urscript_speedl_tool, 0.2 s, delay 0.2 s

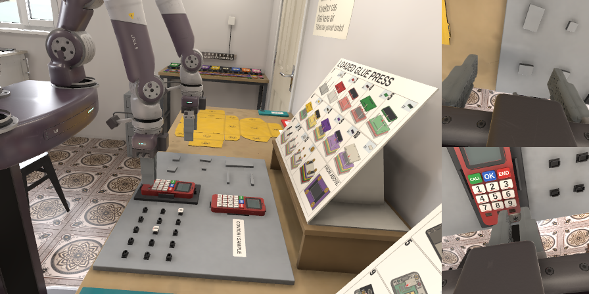R -153 364 645, 0 100 -1, -3 -1 -100, 15. L -75 331 899, 1 100 0, -3 0 -100, 94. Base. Camera 1274, 3 39 92, 100 -7 0

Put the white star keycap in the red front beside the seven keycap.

speedl(in_tool([-0.002, -0.033, 0.026, 0.00, 0.00, 0.00]), a=5) # right
rq_move(222) # right
speedl(in_tool([0.000, 0.000, 0.000, 0.00, 0.00, 0.00]), a=5) # left
rq_move(0) # left
set_base([0.000, 0.000, 0.00])
